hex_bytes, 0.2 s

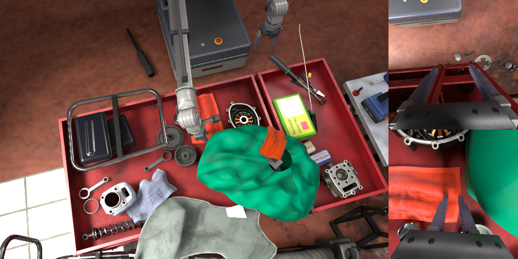R 57 1129 385, 30 95 5, 15 0 -99, 25. L 341 1140 854, 0 100 0, 97 0 26, 80. Camera 1150, 0 94 35, 100 -1 0

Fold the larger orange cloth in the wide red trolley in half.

7FF7F8820808788803B03800800800800800800000
